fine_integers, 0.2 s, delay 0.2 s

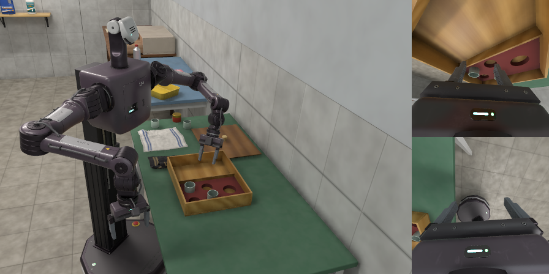R 415 -421 159, 0 0 -100, -50 -86 0, 110. L 407 183 113, 4 -46 -89, 100 8 0, 64. Base. Camera 1032 -1114 1027, -39 79 -48, 89 46 5
41546,-42106,15885,-30313,8172,38,11000,40671,18266,11334,18697,20146,-4586,6445,0,0,0

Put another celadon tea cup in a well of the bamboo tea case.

41556,-42072,15929,-30308,8171,36,11000,33476,27885,11257,21140,18550,-4686,6445,-5,7,4
